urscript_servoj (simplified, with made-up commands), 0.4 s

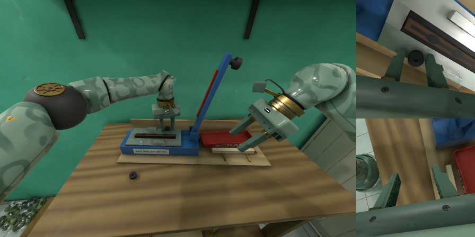R joints 78 51 -39 114 -111 114 -65, 458 -173 185, 2 58 -81, 100 -2 1, 55. L joints 115 6 -108 55 -101 100 -148, 626 59 89, 1 0 -100, -29 96 0, 35. Torso joints 242. Base. Head 1 34. Camera 197 2 434, 83 2 -56, 2 -100 0
right: servoj([1.3545, 0.8962, -0.6845, 1.9969, -1.9437, 1.9871, -1.1363])
right: rq_move(127)
left: servoj([2.0010, 0.1016, -1.8921, 0.9513, -1.7634, 1.7508, -2.5898])
left: rq_move(173)
set_torso([0.242])
set_base([0.000, 0.000, 0.0000])
set_head([0.0196, 0.5955])

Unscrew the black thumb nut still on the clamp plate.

left: servoj([1.9990, 0.0995, -1.8913, 0.9461, -1.7653, 1.7529, -2.5340])
set_base([0.000, 0.000, -0.0002])
